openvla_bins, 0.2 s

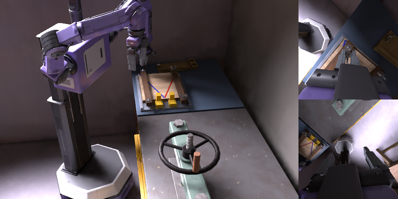R -49 -160 1370, 2 82 57, -40 53 -75, 94. L -41 -253 2227, -9 73 68, 81 -35 48, 19. Base. Camera 1197, -1 -82 -57

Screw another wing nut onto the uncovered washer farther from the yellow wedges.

128 128 128 128 128 128 255 127 137 137 128 128 128 0 128 128 128
